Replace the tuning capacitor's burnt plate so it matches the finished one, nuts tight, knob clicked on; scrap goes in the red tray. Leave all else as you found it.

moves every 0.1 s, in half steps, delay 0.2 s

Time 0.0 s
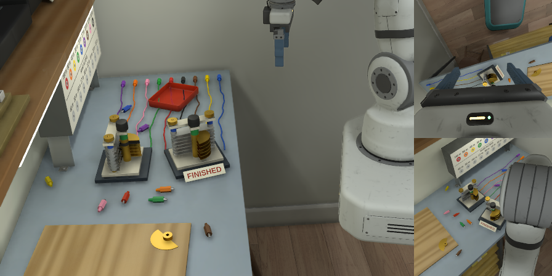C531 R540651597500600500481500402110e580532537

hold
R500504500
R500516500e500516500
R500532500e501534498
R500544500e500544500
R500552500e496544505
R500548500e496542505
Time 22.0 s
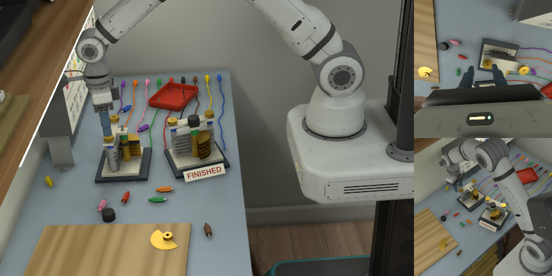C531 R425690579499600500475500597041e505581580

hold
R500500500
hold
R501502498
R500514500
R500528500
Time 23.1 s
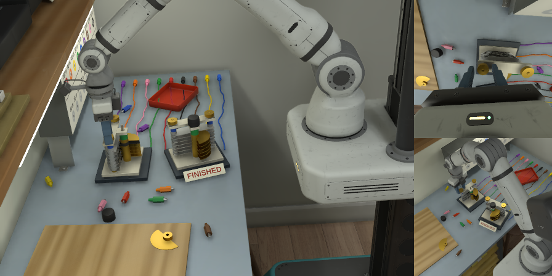C531 R425698581500600500482500598041e501584582

R500500500500500500460
R500500500500500500500
hold
hold
hold
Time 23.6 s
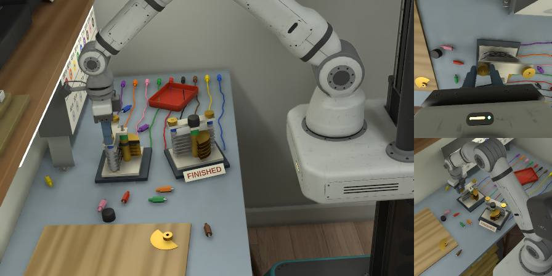C531 R425699581499600501482499598027e501584581

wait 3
R502508501
R502514501500496500500
R502516501501472498500
R502516501501448498500
R502516501501436498500
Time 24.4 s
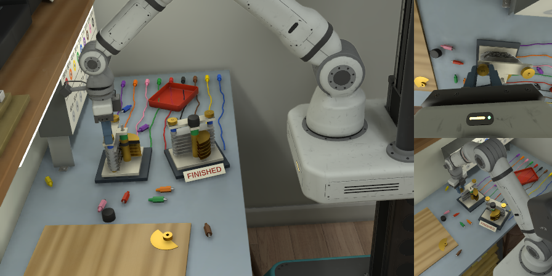C531 R425699581499600500479499598026e501585582

R502516501501438498500
R502516501501462498500
hold
hold
R502516501501456498500
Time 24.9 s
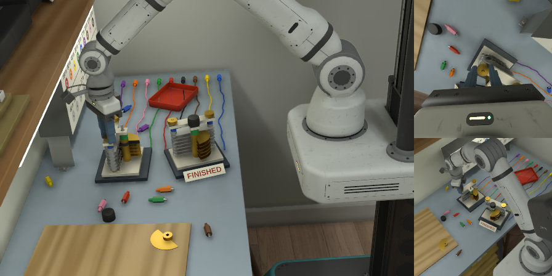C531 R425699581499600500439499579026e501585582

R502516501501412498500
R500514500501398498500
R500514500501396498500
R500514500501396498500
R500512500501396498500
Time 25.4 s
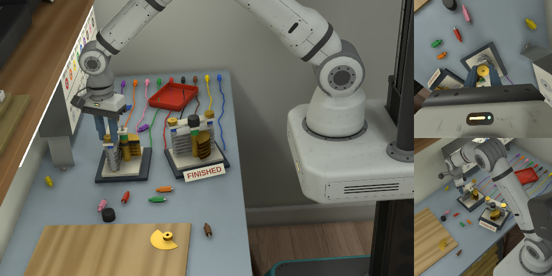C531 R425699581499600500405499530026e501585582

R500512500501396498500
R500512500501396498500
R500510500501396498500
R500510500501394498500
R500510500501394498500
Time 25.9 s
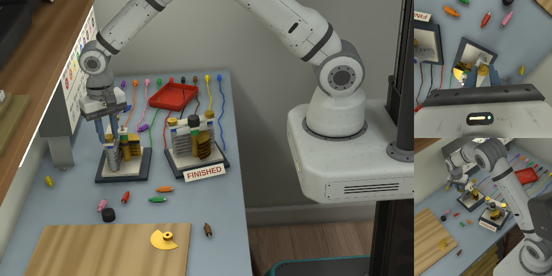C531 R425698581499600500421499438026e501585582

R500508500501396498500
R500508500501396498500
R500508500501396498500
R500506500501396498500
R500506500501396498500
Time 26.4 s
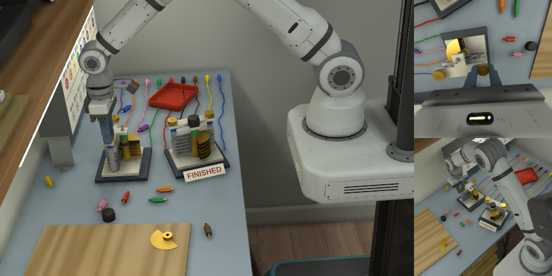C531 R425698581500600500507500400026e501585582

R500506500501396498500
R500504500500396500500
R500504500500396500500
R500504500500394500500
R501502498500394500500
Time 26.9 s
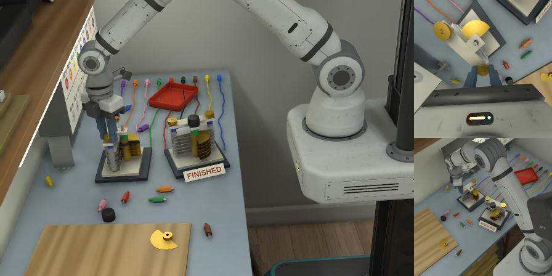C531 R425698581500600500586500449026e501585582

R501502498500396500500
R501502498500396500500
R501500498500396500500
R501500498500396500500
R501500498500396500500
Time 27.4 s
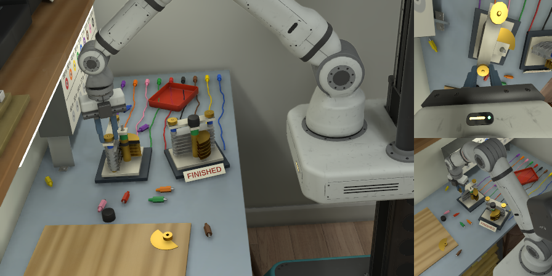C531 R425698581500600501590500543026e501585582

R501500498500396500500
R501498498500402500500
R501498498500438500500
hold
R502498501500496500500
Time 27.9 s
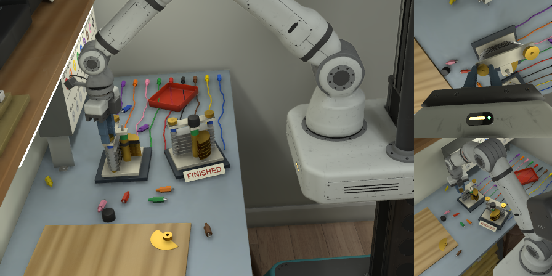C531 R425698581499600501521500598026e501584582

hold
hold
R502498501500544500510
R502498501500588500507
R503498499500602500500
R500500500500604500500
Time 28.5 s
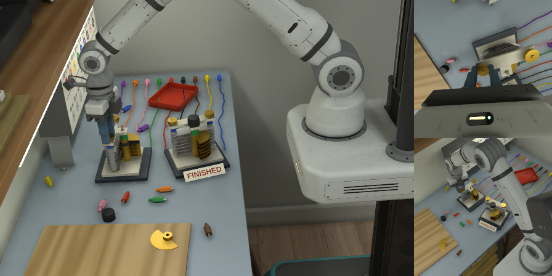C531 R425698581499600501530500595026e501584582

R500500500500604500500
R500500500500604500500
R500500500500606500500
R500500500500606500500
R500500500500604500500
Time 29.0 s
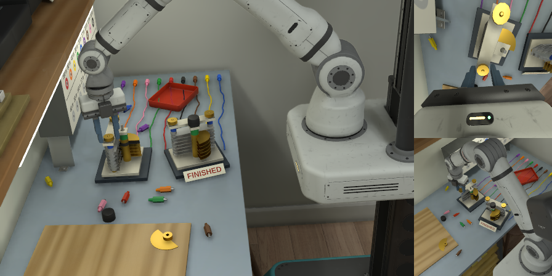C531 R425698581500600500596500529033e501584582

R500498500500604500500
R500500500500604500500
R500500500500606500500
R500500500500606500500
R500498500500604500500
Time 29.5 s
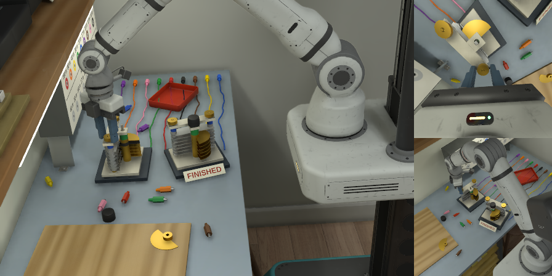C531 R425698581500600500577500436033e501584582

R502500501500604500500
R502500501500604500500
R500500500500604500500
R500500500500606500500
R500500500500606500500
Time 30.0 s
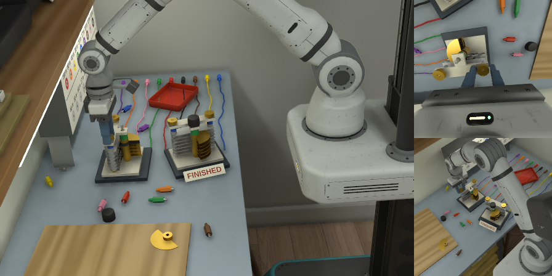C531 R425698581500600500488500401033e501584582

R500498500500604500500
R500498500500604500500
R500500500502604501500
R500500500502604501500
R501500498500604500500
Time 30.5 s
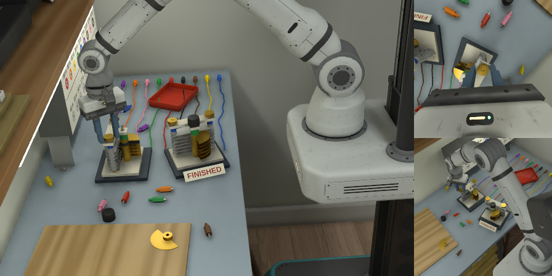C531 R425698581500600500411500455033e501584582

R500500500500606500500
R500500500500606500500
R500500500499604502500
R502498501501604503500
R502498501502604501500
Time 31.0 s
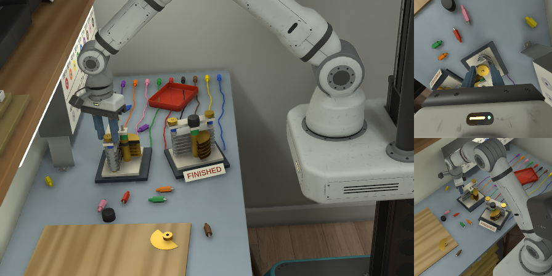C531 R425698581500600500414500550033e501585582

R500500500500590500467
R500500500500518500500
R500500500500440500500
R500500500500402500500
R500500500500394500500
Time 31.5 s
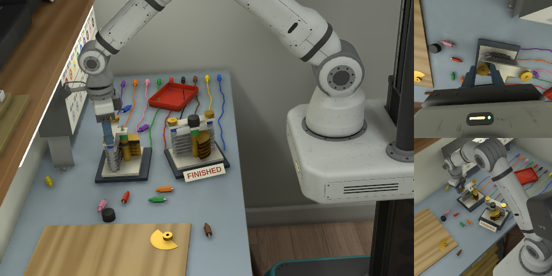C531 R425698581500600501468499595029e501584582

R500500500500394500500
R500500500500396500500
R500500500501396498500
R500500500501394498500
R500500500499394497500
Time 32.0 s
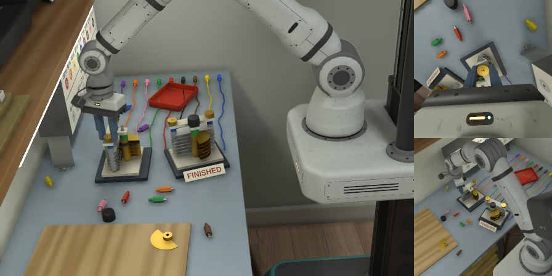C531 R425698581499600500404499528026e501584582

R500500500501396498500
R500500500501396498500
R500500500501396498500
R500500500501394498500
R500500500501394498500
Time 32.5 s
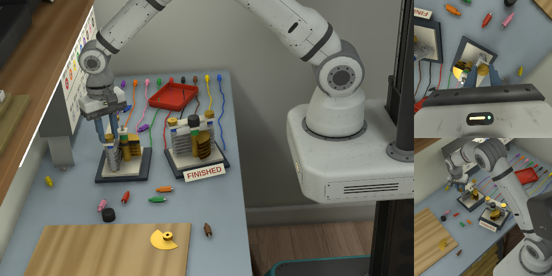C531 R425698581499600500424499435026e501584582

R500500500501396498500
R500500500501396498500
R500500500501394498500
R500500500501394498500
R500500500500396500500
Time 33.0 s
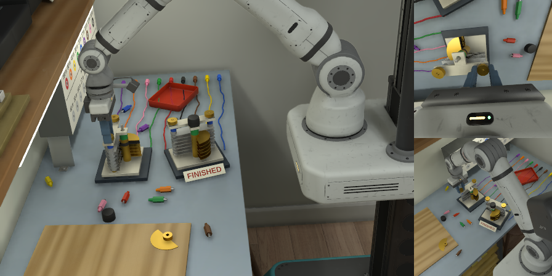C531 R425698581500600500513500401026e501584582

R500500500500396500500
R500500500500396500500
R500500500500396500500
R500500500500394500500
R500500500500394500500
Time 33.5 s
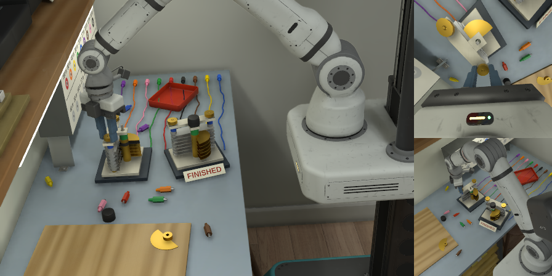C531 R425698581500600500590500456026e501584582

R500500500500396500500
R500500500500396500500
R500500500500396500500
R500500500500394500500
R500500500500394500500
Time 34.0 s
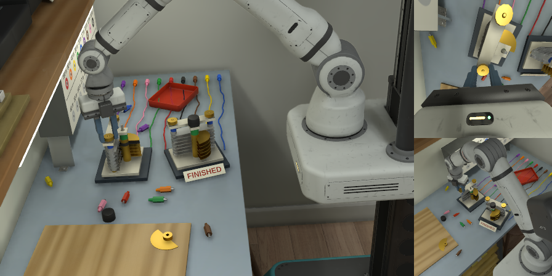C531 R425698581500600501586500551026e501584582

R500500500500402500500
R500500500500440500500
hold
R500500500500496500500
hold
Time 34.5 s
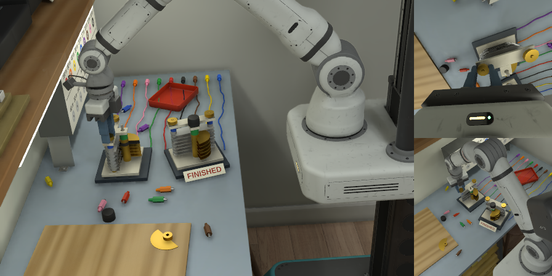C531 R425698581499600501518500598026e501584582

hold
R500500500500546500510
R500500500500590500507
R500500500500604500500
R500500500500604500500
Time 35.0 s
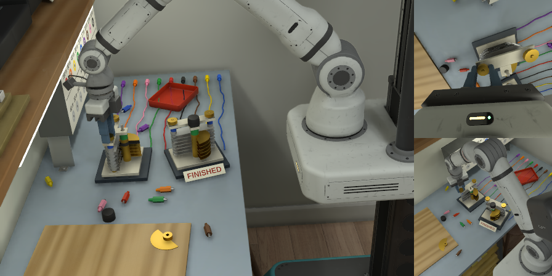C531 R425698581499600501530500596028e501584582

R500498500500604500500
R500498500500604500500
R502500501500604500500
R502500501500606500500
R500500500500606500500
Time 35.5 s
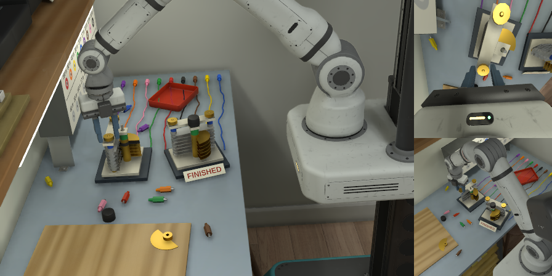C531 R425698581500600500596500528033e501584582

R500498500500604500500
R500500500500604500500
R500500500500604500500
R500500500500604500500
R500500500500606500500
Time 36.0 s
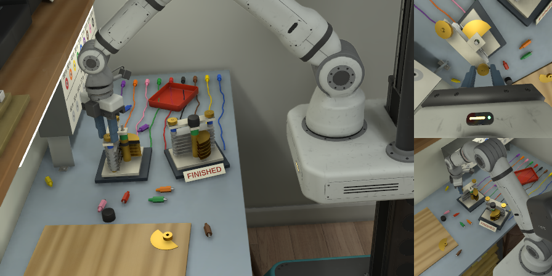C531 R425698581500600500576500435033e501584582

R500500500500606500500
R500500500502604501500
R500498500502604501500
R503498499499604502500
R502500501499604502500
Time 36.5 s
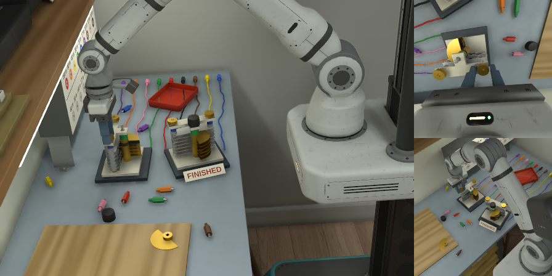C531 R425698581500600500488500401033e501584582

R500500500500606500500
R500500500500606500500
R500500500500604500500
R500498500499604502500
R500500500499604502500
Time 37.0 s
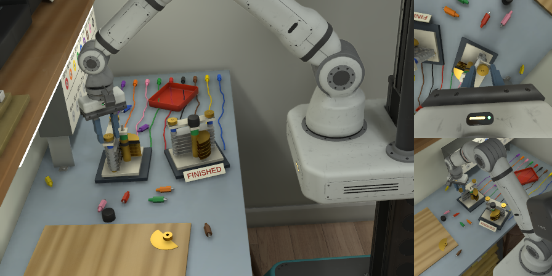C531 R425698581500600501410500456033e501584582

R500500500500604500500
R500500500500606500500
R500500500500606500500
R502498501500604500500
R502498501500604500500
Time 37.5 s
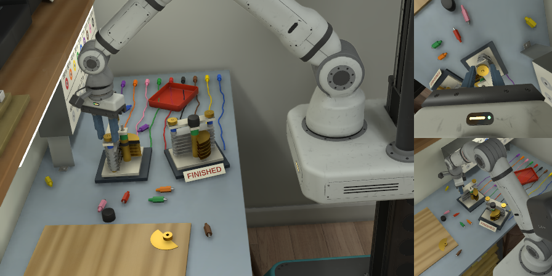C531 R425698581500600500414499550033e501584582

R500500500500590500467
R500500500500518500500
R500500500500438500500
R500498500500402500500
R500498500500396500500
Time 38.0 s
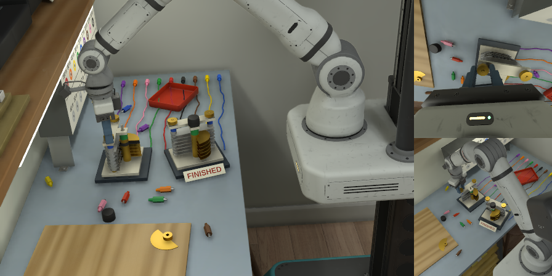C531 R425698581500600500468500595027e501584582

R500498500500394500500
R500498500500394500500
R500498500500396500500
R500498500500396500500
R500498500500394500500
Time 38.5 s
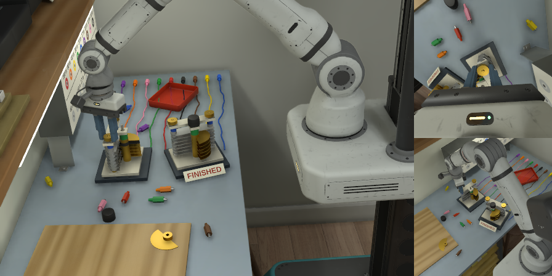C531 R425698581500600500404500528026e501584582

R500498500500394500500
R500498500500396500500
R500498500500396500500
R500498500500396500500
R500498500501396498500
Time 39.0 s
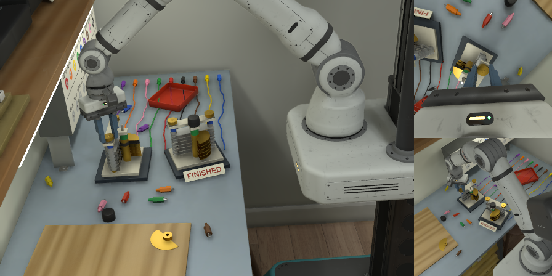C531 R425698581499600500424500435026e501584582

R500498500501394498500
R500498500500394500500
R500498500500396500500
R500498500500396500500
R500498500500396500500
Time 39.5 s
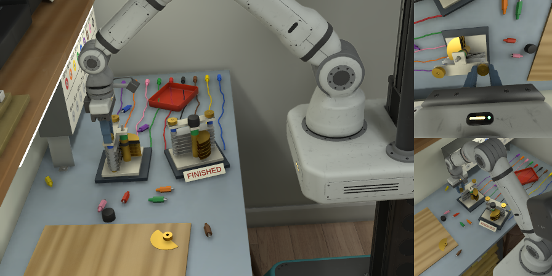C531 R425698581500600500513500401026e501584582

R500498500500394500500
R500498500500394500500
R500498500500396500500
R500498500500396500500
R500498500501396498500
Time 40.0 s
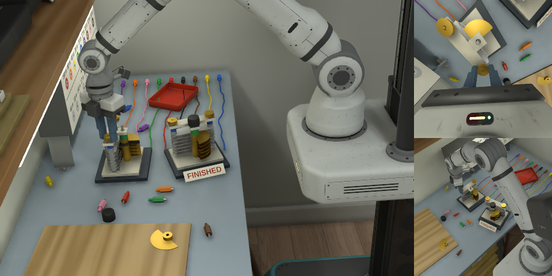C531 R425698581500600500590500456026e501584582

R500498500501396498500
R500498500500394500500
R500498500500394500500
R500498500502396501500
R500498500502396501500
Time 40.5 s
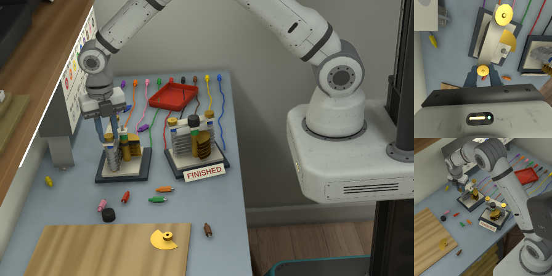C531 R425698581500600500586500551026e501584582

R500498500501402498500
R500498500501438498500
R500498500502478501500
hold
hold
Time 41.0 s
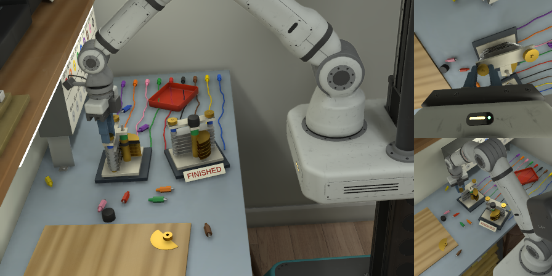C531 R425698581500600500518500598026e501584582

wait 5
R500498500502544501510
R500498500502588501507
R500496500502604501500
R503498499500604500500
R502500501500604500500
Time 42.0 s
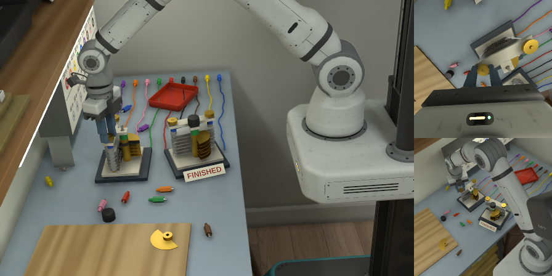C531 R425698581500600500547500588031e501584582

R500500500500606500500
R500500500500606500500
R500500500500604500500
R500500500500604500500
R500500500500604500500
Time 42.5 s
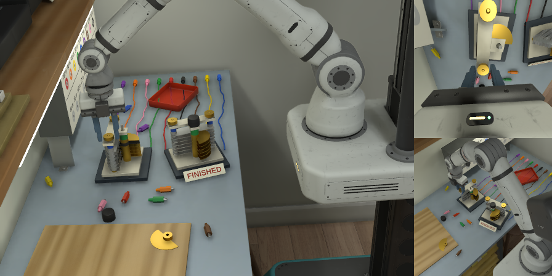C531 R425698581500600500600500509033e501584582

R502500501500604500500
R502500501500606500500
R500498500500606500500
R500498500500604500500
R500500500500604500500
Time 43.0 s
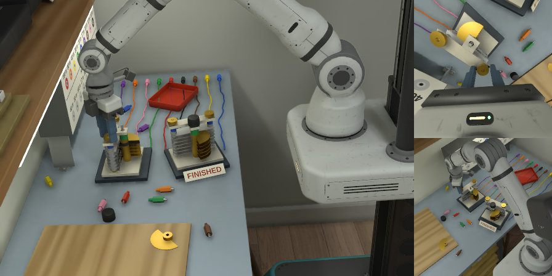C531 R425698581500600500562500422033e501584582

R500500500500604500500
R500500500500604500500
R500500500500606500500
R500500500500606500500
R500498500500604500500
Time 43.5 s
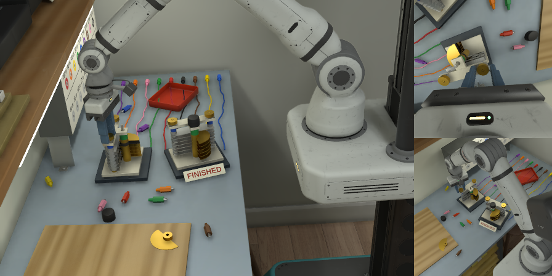C531 R425698581500600500469500405033e501584582

R500498500500604500500
R500500500499604502500
R502500501499604502500
R502498501500606500500
R500498500500606500500
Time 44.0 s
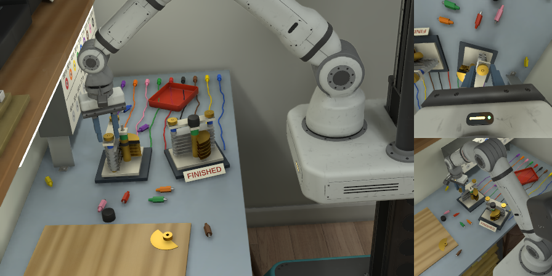C531 R425698581500600500404500474033e501584582

R500500500500604500500
R500500500500604500500
R500500500500604500500
R500500500502604501500
R500500500502590501467
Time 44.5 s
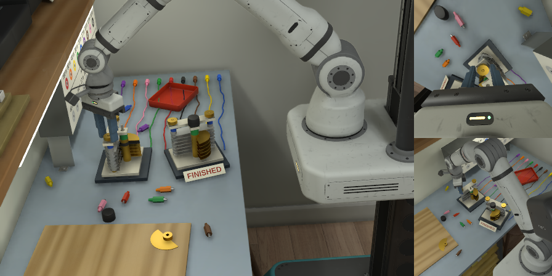C531 R425697581500600500425500566033e501584582

R501500498500518500500
R500498500500440500500
R500498500500402500500
R502498501500394500500
R502498501500394500500
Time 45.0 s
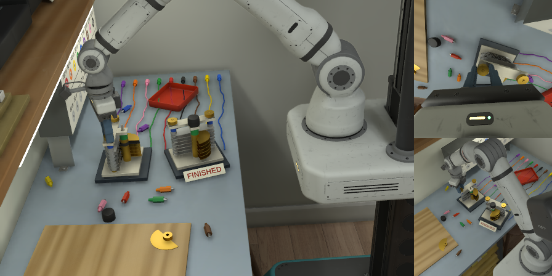C531 R425698581500600501453499588026e501584581

R500498500500396500500
R500498500500396500500
R500498500501394498500
R500498500501394498500
R500498500501396498500
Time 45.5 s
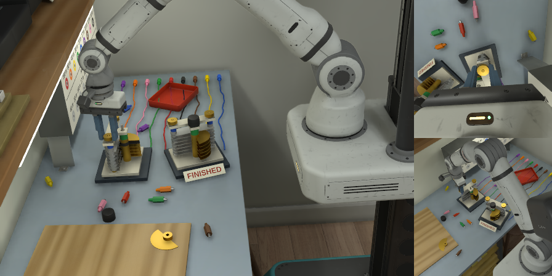C531 R425698581499600500400499509026e501584581

R500496500501396498500
R500496500501396498500
R500496500501396498500
R500496500501394498500
R500496500500394500500
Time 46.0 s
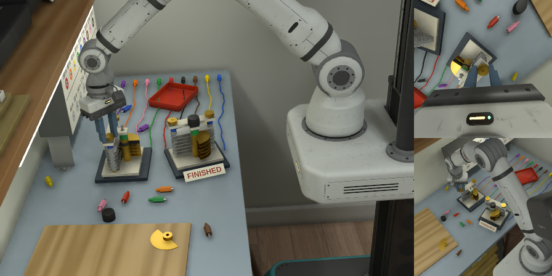C531 R425698581499600500438499421026e501584582

R500496500500396500500
R500496500502396501500
R498496499500394500500
R498496499500394500500
R499496497500396500500
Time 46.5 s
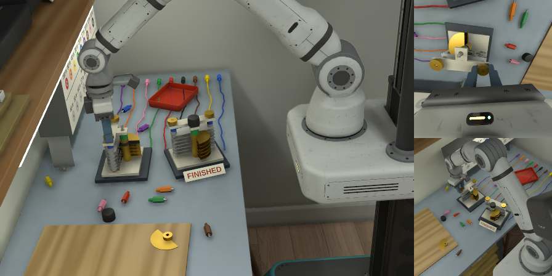C531 R425697581500600500532500405026e501584582

R501494498500396500500
R501494498500396500500
R501494498500396500500
R501494498500394500500
R501496498500394500500
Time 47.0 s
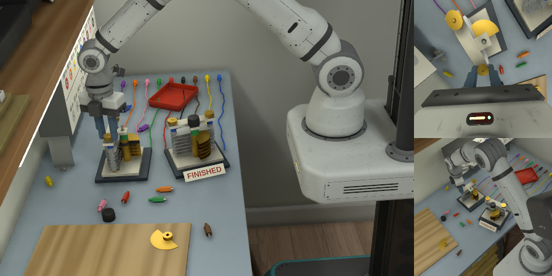C531 R425697581500600500597500474026e501584582

R500500500500396500500
R500500500500396500500
R500500500500396500500
R500498500500394500500
R502498501501402498500
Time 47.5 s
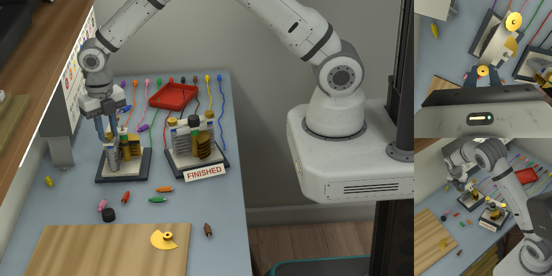C531 R425697581500600501575500567026e502584581

R502498501501440498500
R500500500500478500500
hold
hold
R500484500
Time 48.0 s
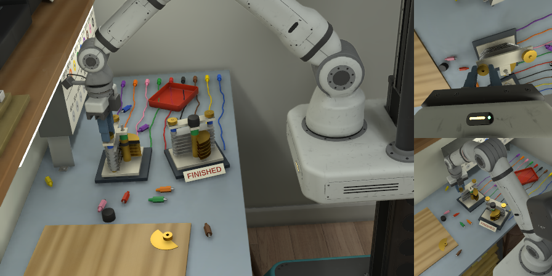C531 R425697581500600501517499599026e502584581

R501468496500504500500
R504458482500518500500
R507462464500536500500
R508486443500556500500
R511512429500572500500
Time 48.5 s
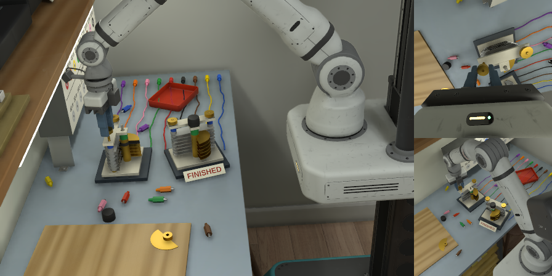C531 R426691579500600501523499597026e504581581

R512530421500578500500
R512536421500580500500
R513540422500582500500
R512542421500582500500
R512542421500580500500
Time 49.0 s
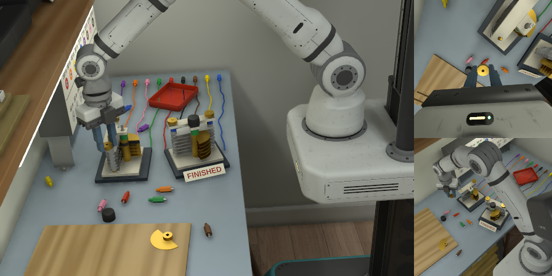C531 R428694561500600501577499564026e504582572

R512542421500580500500
R513544422499580502500
R513544422499580502500
R510546425500578500500
R510550431500572500500
